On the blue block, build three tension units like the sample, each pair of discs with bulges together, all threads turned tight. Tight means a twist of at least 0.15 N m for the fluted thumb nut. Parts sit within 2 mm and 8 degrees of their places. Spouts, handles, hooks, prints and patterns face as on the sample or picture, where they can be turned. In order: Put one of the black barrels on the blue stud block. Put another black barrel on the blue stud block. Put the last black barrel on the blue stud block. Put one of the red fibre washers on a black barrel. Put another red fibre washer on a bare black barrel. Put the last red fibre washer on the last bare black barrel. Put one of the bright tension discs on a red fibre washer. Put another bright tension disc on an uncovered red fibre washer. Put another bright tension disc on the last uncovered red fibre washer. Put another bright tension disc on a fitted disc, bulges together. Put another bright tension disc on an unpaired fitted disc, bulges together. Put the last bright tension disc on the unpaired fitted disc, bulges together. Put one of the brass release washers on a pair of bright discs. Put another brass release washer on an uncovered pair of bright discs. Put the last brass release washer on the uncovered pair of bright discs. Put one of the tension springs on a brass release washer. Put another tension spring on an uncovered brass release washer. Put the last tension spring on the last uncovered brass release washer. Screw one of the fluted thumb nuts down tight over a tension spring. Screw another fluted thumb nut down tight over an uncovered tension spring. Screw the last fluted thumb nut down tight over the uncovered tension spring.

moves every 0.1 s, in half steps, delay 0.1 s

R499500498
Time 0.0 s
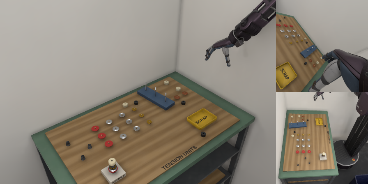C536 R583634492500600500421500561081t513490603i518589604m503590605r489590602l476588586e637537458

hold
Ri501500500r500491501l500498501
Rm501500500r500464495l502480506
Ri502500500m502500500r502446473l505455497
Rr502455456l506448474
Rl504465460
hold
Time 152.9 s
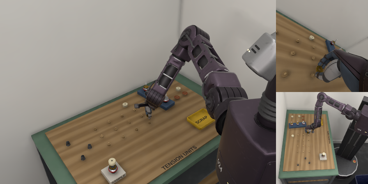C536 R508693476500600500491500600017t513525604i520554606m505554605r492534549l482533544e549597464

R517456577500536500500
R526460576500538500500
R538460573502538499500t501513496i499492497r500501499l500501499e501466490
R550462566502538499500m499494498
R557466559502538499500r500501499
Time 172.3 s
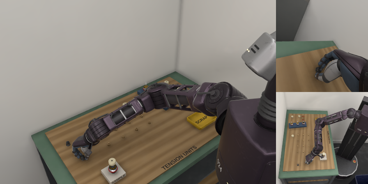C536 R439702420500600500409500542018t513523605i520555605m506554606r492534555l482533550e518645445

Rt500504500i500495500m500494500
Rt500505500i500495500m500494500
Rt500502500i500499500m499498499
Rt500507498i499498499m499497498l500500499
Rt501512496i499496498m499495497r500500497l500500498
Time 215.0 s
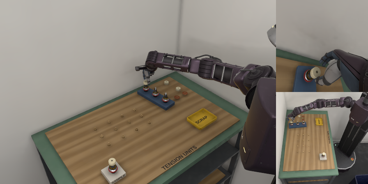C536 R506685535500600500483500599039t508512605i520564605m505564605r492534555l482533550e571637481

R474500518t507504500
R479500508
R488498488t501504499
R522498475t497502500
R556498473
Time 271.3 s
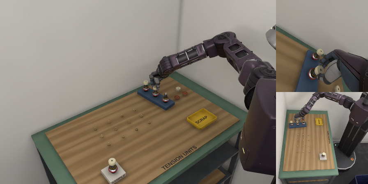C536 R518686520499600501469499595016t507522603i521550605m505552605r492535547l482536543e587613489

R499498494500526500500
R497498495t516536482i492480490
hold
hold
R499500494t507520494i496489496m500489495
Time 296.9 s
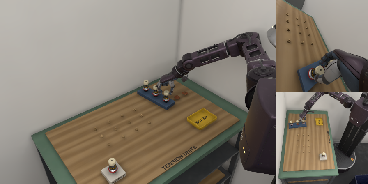C536 R530686508500600500402500520034t512516605i520563605m505563605r492534555l482533550e611613487

R500498496500462500500
R500498496500460500500
R500498496500460500500
R500498496500462500500
R500500496500462500500
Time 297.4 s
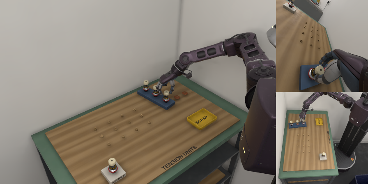C536 R530686507500600500401500487034t512516605i520563605m505563605r492534555l482533550e608614488

R499498498501470502500t500506500i500496500m500495500
hold
R501498497502496499500t500506500i500496500m500495500
Rt500500499i500496500m500495500
Ri500496500m500495500
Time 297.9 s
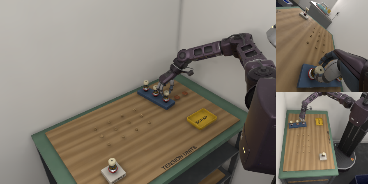C536 R530686507500600500405500468027t513519605i520559605m505558605r492534555l482533550e605615488

R498500497i500496500m500495500
Ri500496500m500495500
Ri500496500m500495500
Ri500495500m500499500
Ri500495500
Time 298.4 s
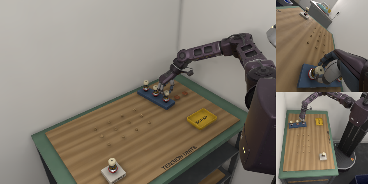C536 R530686507500600500405500468022t512518604i520553605m505552606r492534555l482533550e605615488

Ri500495500m500501499
R501498497500504500500i500498500m500499499
R502500499500528500500t501514497i498494498m500492497r500500499l501500499
R502500499500554500500t503527492i497489495m500486494r500500497l501500498
R502500499500570500500t504534486i497484492m499483491
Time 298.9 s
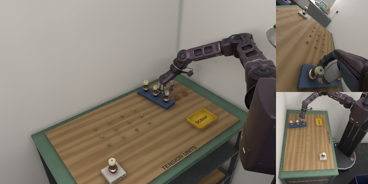C536 R530686507500600500403500474019t512519604i520549606m505552605r492534555l482533550e606614488

R502498499500568500500t505535484i497482491m499481490l500500498
R501498497500564500500t506535484m499480490r500500498l500500498
R501498497500562500500t505531487i496485493m502481491r500500498
R502498499500562500500t505534484i500480491m503481490r500500498l501501498
R503498501500560500500r500500498
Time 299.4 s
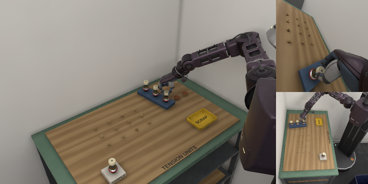C536 R530686507500600500405501530016t512522604i515550605m501552605r492534551l482533546e611613487

R503498498502562499500t505534484i499481491m503480489r500500498l500501498
R502498496502562499500i497483492r500500498
R503498498502562499500
R503498498500562500500
R505498497500562500500t510534484m500477487r500501499l500501499
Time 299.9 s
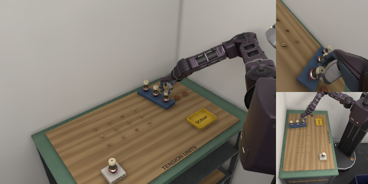C536 R530686507500600500432500573016t507523603i519548605m504554606r492534549l482534544e608614488

R505498497500562500500
R505498497501560497500t512533484i498484492
R507498496501546497500
R509498495501532497500t514534484r500501499
R506498494499524498500
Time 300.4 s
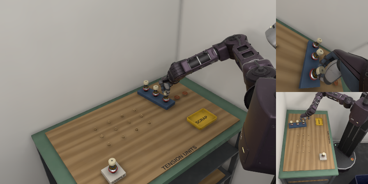C536 R529686508499600501474499597015t505523603i519547604m503554606r492534548l482535543e600616489

R506498494499522498500
R502496496500498500500t516533484r499501499
hold
hold
R502498496
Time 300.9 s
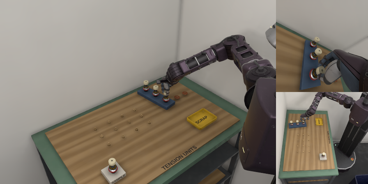C536 R530686508499600501480499598015t506523603i520547604m503554606r491536547l482535543e598617489

Rt516534483
Rt514529488i497487494m501480490
R504496495t506511497i499495498m501492497
Rt500499500i500501500m500501500
R507496496t500497500i501502500m499502500
Rt500495500i500504500m499504500
R508496498t503489501i501514500m500509499r500500501l500500502
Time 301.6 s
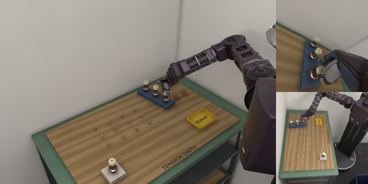C536 R530686507499600501480499598020t506521603i520551605m503558606r491536547l482535543e599617489

Rt504493501i500516500m501510499r500498505l500498504
R506498499t505496501i499516499m502505499r500499504l500499503
R503498498i499505500r500499506l501498504
R503498498t503501500i499499500m501498500l500500502
Ri500496501r500499504
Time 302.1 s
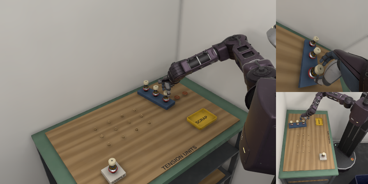C536 R531685507499600501481499598040t511514604i520568605m505565605r491534552l482533547e600616489

Rr500500502l500500501
Re497494502
hold
Rl501500501e497494502
Rt500498501i500503500m500503500
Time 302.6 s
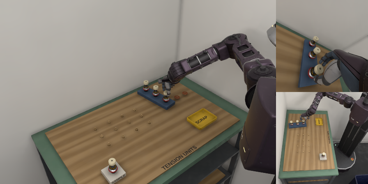C536 R531685507499600501481499598037t513514604i520564606m505564605r491534555l482533549e599615489

R499490498t500495501i500505500m500505500
R501478497t500496500
R501458497l500499501e514492501
R501442497e516490499
R498438497t500499500e516492499
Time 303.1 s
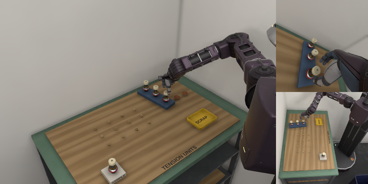C536 R531680507499600501481499598046t512510604i520569606m505569605r491534555l482533550e601614489

R498442497499500498500e512492500
R499456498e509496499
R497470499e504498500
R499482498e504500500
Re503498501
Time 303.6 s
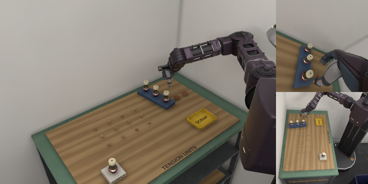C536 R531668507500600500481500598047t512509604i520569606m505569605r491534555l482532550e603613488

R501496497e503500501
Re503500501
Re503500501
Re503500501
Re501502502
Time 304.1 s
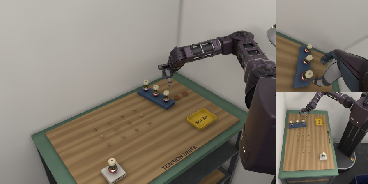C536 R531668507500600500481500598047t512509604i520569606m505569605r491534555l482532550e603612488

Re501500502
Re500500500
Re501500502
Re503502501
Re503500501
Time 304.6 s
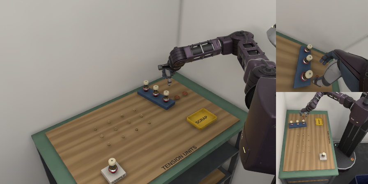C536 R531668507500600500481500598047t512509604i520569606m505569605r491534555l482532550e603612488

Re503500501
Re501500502
Re501500502
Re501500502
Re503500501
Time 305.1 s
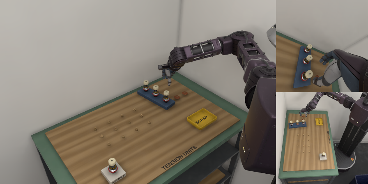C536 R531668507500600500481500598047t512509604i520569606m505569605r491534555l482532550e603612488

Re503500501
hold
hold
hold
hold
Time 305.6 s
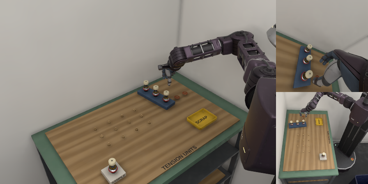C536 R531668507500600500481500598047t512509604i520569606m505569605r491534555l482532550e603612488

hold
hold
hold
hold
hold
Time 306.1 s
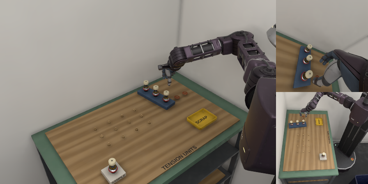C536 R531668507500600500481500598047t512509604i520569606m505569605r491534555l482532550e603612488

done
